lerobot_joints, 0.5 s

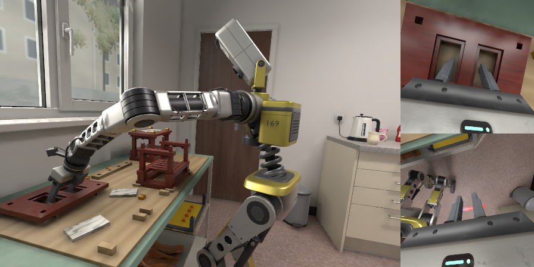R joints 101 87 -83 129 -78 103 18, 300 -341 241, 0 1 -100, 42 -91 -1, 22. L joints 79 79 -107 75 78 -35 -147, 471 592 35, 45 21 -87, 42 -91 0, 56. Torso joints 378. Base. Camera -289 789 357, 62 -78 -13, -78 -62 5
{"right_j1.pos": 100.8, "right_j2.pos": 87.5, "right_j3.pos": -83.4, "right_j4.pos": 129.2, "right_j5.pos": -78.2, "right_j6.pos": 102.8, "right_j7.pos": 18.1, "right_grip.pos": 20, "left_j1.pos": 78.7, "left_j2.pos": 78.7, "left_j3.pos": -107.5, "left_j4.pos": 75.5, "left_j5.pos": 77.7, "left_j6.pos": -34.8, "left_j7.pos": -147.4, "left_grip.pos": 51, "t1.pos": 378.2, "forward.pos": 0.0, "left.pos": 0.0, "turn_left.pos": 0.0}

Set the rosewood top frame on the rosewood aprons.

{"right_j1.pos": 100.8, "right_j2.pos": 87.5, "right_j3.pos": -83.4, "right_j4.pos": 129.2, "right_j5.pos": -78.2, "right_j6.pos": 102.8, "right_j7.pos": 18.1, "right_grip.pos": 20, "left_j1.pos": 78.6, "left_j2.pos": 78.7, "left_j3.pos": -107.4, "left_j4.pos": 75.4, "left_j5.pos": 77.7, "left_j6.pos": -34.8, "left_j7.pos": -147.4, "left_grip.pos": 1, "t1.pos": 378.2, "forward.pos": 0.0, "left.pos": 0.0, "turn_left.pos": 0.0}
